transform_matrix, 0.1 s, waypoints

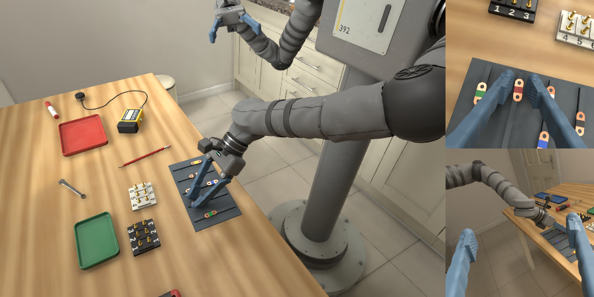R 347 -240 305, 39 92 -7, 91 -40 -13, 124. L 630 61 23, 64 1 -77, 2 -100 0, 18. Camera 770 498 580, -34 -68 -65, -88 47 -2
right matrix: 0.145 0.909 0.390 0.347 0.013 -0.396 0.918 -0.240 0.989 -0.128 -0.069 0.305; gripper: 0.124
left matrix: 0.767 0.022 0.641 0.630 0.017 -1.000 0.014 0.061 0.641 0.001 -0.767 0.023; gripper: 0.018

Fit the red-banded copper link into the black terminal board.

right matrix: 0.144 0.909 0.390 0.347 0.013 -0.396 0.918 -0.240 0.989 -0.128 -0.069 0.305
left matrix: 0.771 0.023 0.637 0.631 0.017 -1.000 0.015 0.061 0.637 -0.001 -0.771 0.022; gripper: 0.011
